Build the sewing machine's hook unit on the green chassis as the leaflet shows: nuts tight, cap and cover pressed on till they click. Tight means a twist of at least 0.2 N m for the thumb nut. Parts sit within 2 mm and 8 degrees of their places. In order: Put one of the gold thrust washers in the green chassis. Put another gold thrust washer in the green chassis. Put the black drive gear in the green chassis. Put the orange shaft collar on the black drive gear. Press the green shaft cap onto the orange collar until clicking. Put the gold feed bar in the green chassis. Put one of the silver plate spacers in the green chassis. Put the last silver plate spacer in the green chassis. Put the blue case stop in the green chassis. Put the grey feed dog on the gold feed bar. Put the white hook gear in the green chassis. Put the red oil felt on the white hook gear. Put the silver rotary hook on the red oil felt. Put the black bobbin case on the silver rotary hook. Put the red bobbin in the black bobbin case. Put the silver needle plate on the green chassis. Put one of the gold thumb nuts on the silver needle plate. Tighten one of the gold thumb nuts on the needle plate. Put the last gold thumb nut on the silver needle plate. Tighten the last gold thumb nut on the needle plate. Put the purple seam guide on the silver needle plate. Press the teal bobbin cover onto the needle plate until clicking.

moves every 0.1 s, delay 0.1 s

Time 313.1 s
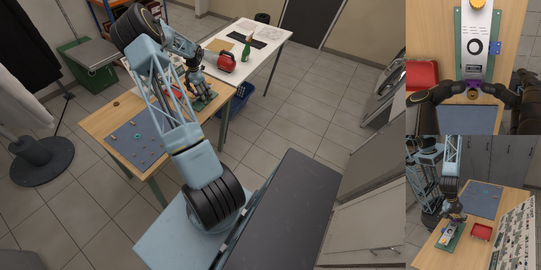C554 R486693475504600501578498438028t500473658i530600673m500524660r470600674e451561383

R500503500
R500503500
hold
R500501500
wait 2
Rt500501499m500497499
Rt500501500m500499500
Rt500499500m500501500
hold
Rt500498500m500502500
Rt500498500m500502500
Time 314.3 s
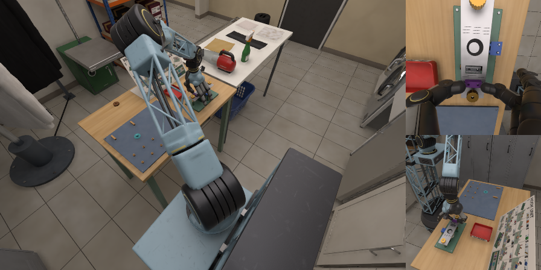C554 R486695475504600501578498438030t500472658i530600673m500525660r470600674e451562383

Rt500498500m500503500
Ri500504498m500502500r500504498
Ri500513493m500501500r500514492
Ri500518489r500518489
Ri500517488r500516489
Ri500511491r500511491
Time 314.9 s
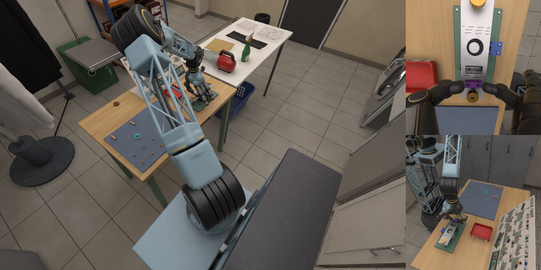C554 R486695475504600501578498438034t500470658i530615665m500528660r470615665e451562383

Ri500507494
R500494500t500504500i500504496m500497500r500505496
R500485500t500505500m500495500
R492479494500499500500m500495500
R480481483500498500500t500503500m500495500
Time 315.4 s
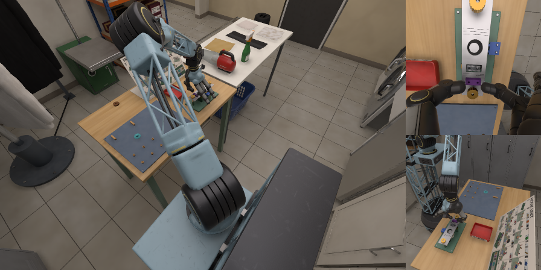C554 R485691475503600502578498438028t500474658i530624657m500524660r470624658e451560382

R466487471500496500500t500503500m500496500
R457493464499495500500
R453497461499494500500t500499500m500499500e475483467
R452500460499493500500t500501499i500499501m500497499r500498502e476484467
R451500459499492501500t500501500i500501500m500499500r500500499e480484467
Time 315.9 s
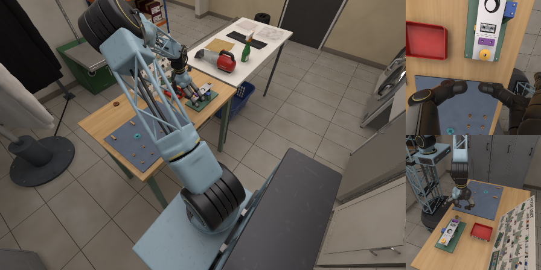C554 R465686458503600502583499445021t500476658i530624657m500520660r470625657e442550368

R451500459499492501500t500501500
R452500459499492500500t500502499i500497503m500497499r500499501
R452500459499492500500t500502500i500499501m500501500r500503497
R452500459499491501500r500505496
R451500460499491501500m500502501
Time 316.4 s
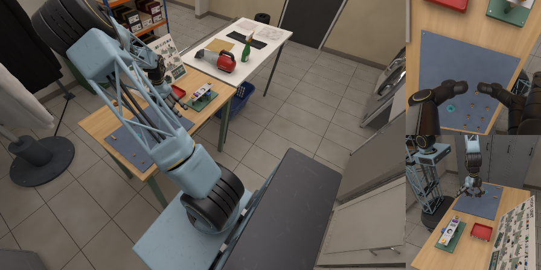C554 R439686436502600501591499458017t500478657i530624658m500518659r470621660e432542350

R451501460499492500500
R452503459499492500500r500501499
R453507460500492501500
R454514462500493501500
R460523467499494500500
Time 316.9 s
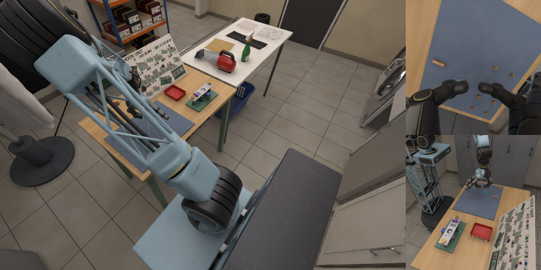C554 R413688415500600501596500473018t500478658i530625657m500520660r470625657e425538334

R470530476499496500500
R482531485499497501500
R492527493
R498518498500499501500
R500509499
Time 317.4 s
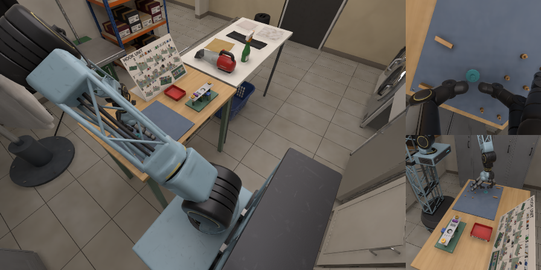C554 R401703405501600500598499479018t500478658i530625657m500520660r470625657e417545331

hold
hold
hold
hold
R500505501
R500510501
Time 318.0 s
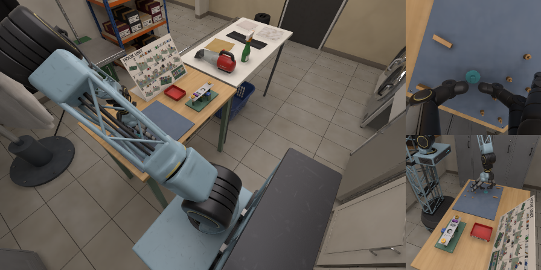C554 R401704405500600500598500479018t500478658i530625657m500520660r470625657e416546333

R500512501
R500510500
R500508500
R500505500
R500503500
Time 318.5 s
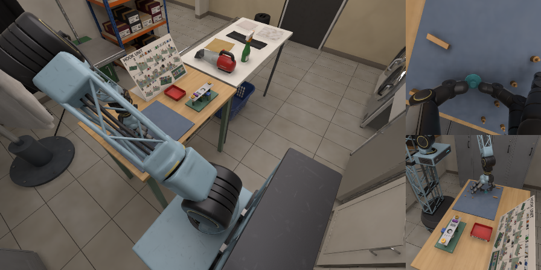C554 R401710405500600500598500479018t500478658i530625657m500520660r470625657e415549335

hold
hold
Rt500502500m500498500
Rt500505500m500495500
Rm500495500
Rt500504500m500495500
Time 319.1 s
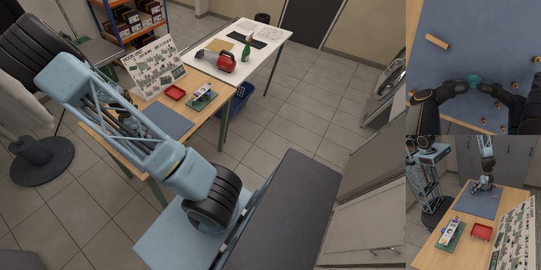C554 R401710405500600500598500479015t500480658i530625657m500518660r470625657e415550336

Rt500503500m500495500
Rt500500501m500498500
Rt500500499i500499501m500497498r500498501
Rt500502498i500495504m500495497r500494505
Ri500492507r500493506
Rt500503498i500493506m500495498r500492506
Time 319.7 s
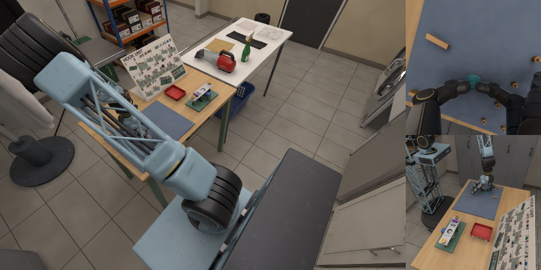C554 R401710405500600500598500479008t500483658i530623658m500513660r470622659e415550336

Ri500492506r500492506
Ri500493505r500492506
Rr500492505
R500498500i500494504r500492505
R500491500i500494504r500493504
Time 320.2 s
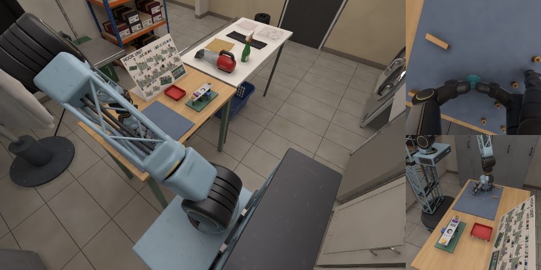C554 R401710405500600500598500479008t500483658i530612667m500513660r470610668e415550336

R500481500i500494503r500493504
R501469501
R505461504i500497502
R516457515i500495503
R529460526
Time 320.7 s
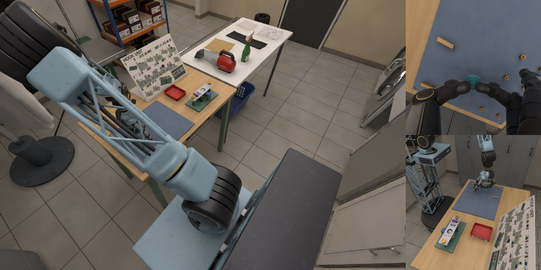C554 R402698406500600501598500479008t500483658i530605671m500513660r470601673e419542331

R540471536i500498501
R545483540i500499500
R547492542
R548497543500501500500
R549499543
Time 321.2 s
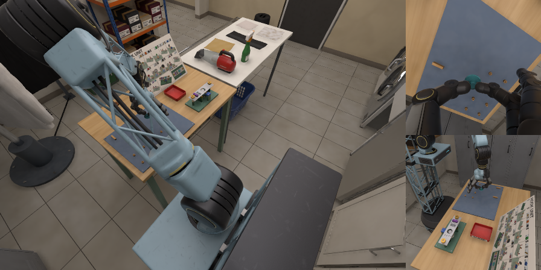C554 R422684424500600500598500479008t500483658i530600674m500513660r470601674e430537339

R548500543
R548500543
R548500543
R549500543
R549500542500501500500
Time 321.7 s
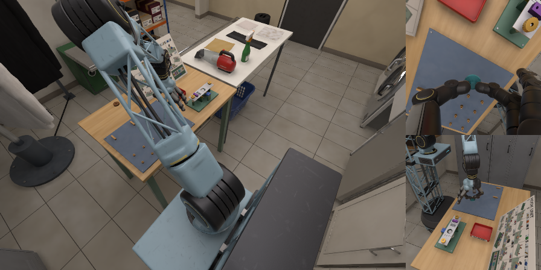C554 R449684447500600500598500478008t500483658i530600674m500513660r470601674e441542358

R548500543
R548500543
R548500543
R549500542
R548501541
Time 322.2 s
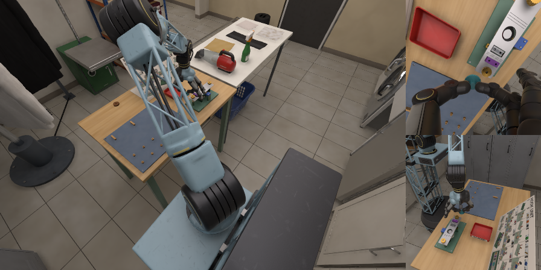C554 R475684470500600499597500478008t500483658i530600674m500513660r470601674e453551377

R546502540501501500500e524525529
R538507534
R528513526
R516516514
R506516504
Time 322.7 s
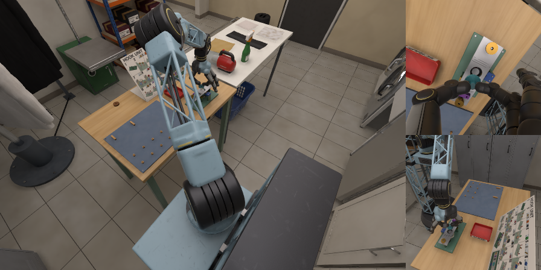C554 R497687489500600499597500477008t500483658i530600674m500513660r470601674e466564392

R499509500
R499504499
hold
hold
hold
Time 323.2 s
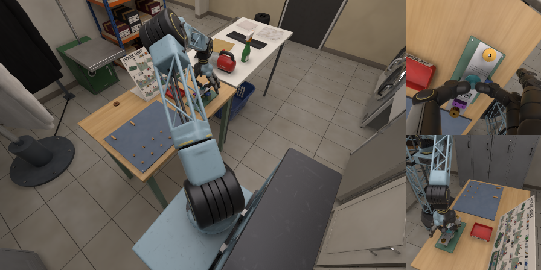C554 R498692490500600500597500477008t500483658i530600674m500513660r470601674e467567394

hold
hold
R499501499500500498500t500506497i500501499m500492496r500501499
R499503499500500496500t500508495m500487493r500500499
R499504499t500509495i500498501m500486492r500498501
R500503500i500496502r500496502
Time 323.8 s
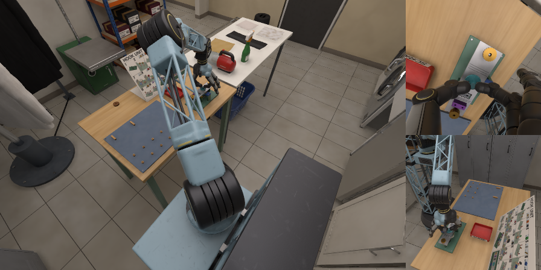C554 R498693490504600500597497477008t500483658i530601673m500513660r470600673e465568393

R500502500t500510494i500495503r500496502
R499502500r500496502
R499502500
R500502500
hold
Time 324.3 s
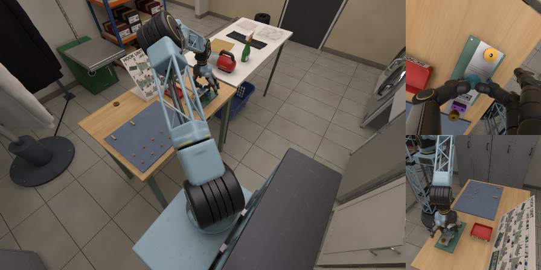C554 R498694490504600500597497477008t500483658i530596676m500513660r470595676e465569394

R500502500
R500503500
R500503500
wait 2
R500501500
R500498500
hold
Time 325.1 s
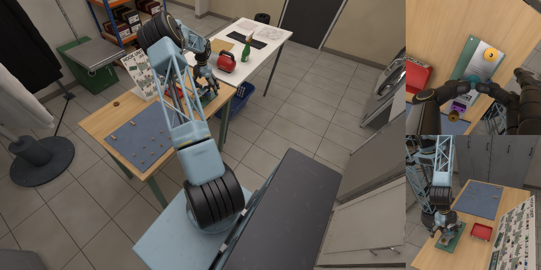C554 R498694490504600500597497477008t500483658i530596676m500514660r470595676e465569394

hold
Rt500507496i500499500m500489494
Rt500502499m500496498
Rt500499500i500501500m500501500
Ri500501500
Rt500499500m500502500
Rt500497500i500506497m500503500r500507497
Rt500498500i500517490m500503500r500518490
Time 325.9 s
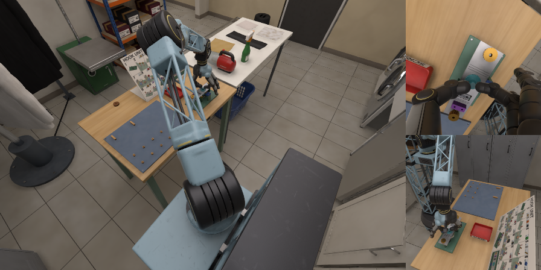C554 R498694490504600500597497477009t500482658i530596676m500514660r470595676e465568394

Ri500522486r500520489
Ri500516489r500517488
Ri500512491r500512490
Ri500508494r500509493
Ri500506495r500506495
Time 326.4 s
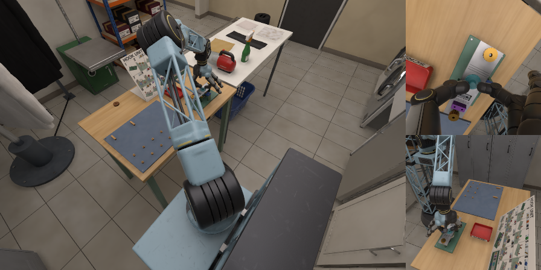C554 R498694490504600500597497477014t500481658i530618662m500517661r470618662e465568394

Rr500503498
R500498500
R500492500
R500484500t500499500m500502500
R500474500t500495500m500505500
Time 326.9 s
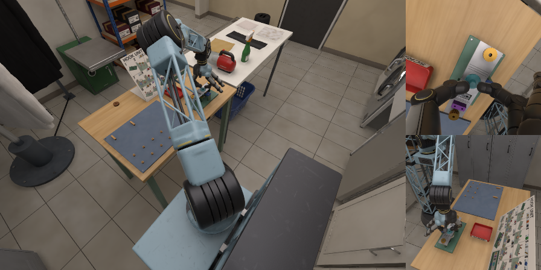C554 R498692490504600500597497477014t500480658i530624657m500517661r470625657e465568393

R500468500t500492500m500508500
R500465500t500489500m500510500
R500466500t500488501m500511500
R500473500
R500480500
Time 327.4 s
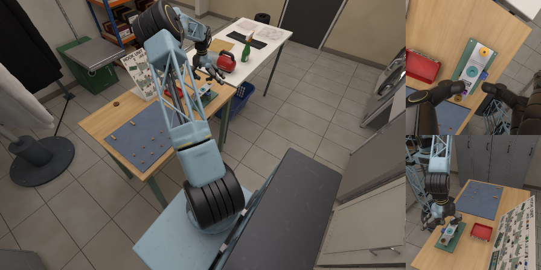C554 R498676490504600501597497477035t500470658i530624657m500528661r470625657e465560389

R500490500t500497500
hold
hold
hold
hold
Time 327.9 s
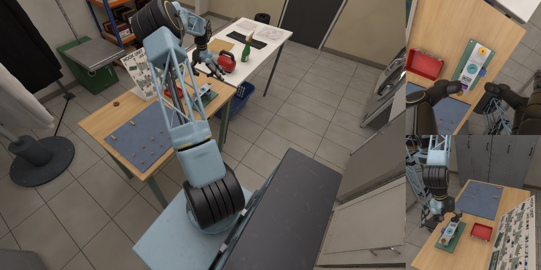C554 R498671490504600500597497477045t500465658i530624657m500532661r470625657e466558387

hold
hold
hold
hold
hold
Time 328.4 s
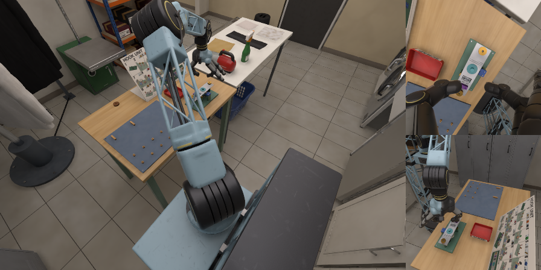C554 R498671490504600500597497477045t500465658i530624657m500532661r470625657e466558387

hold
hold
hold
hold
hold
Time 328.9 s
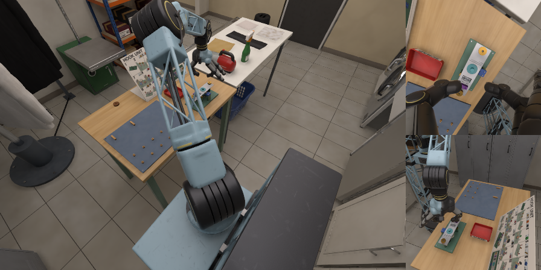C554 R498671490504600500597497477045t500465658i530624657m500532661r470625657e466558387

done
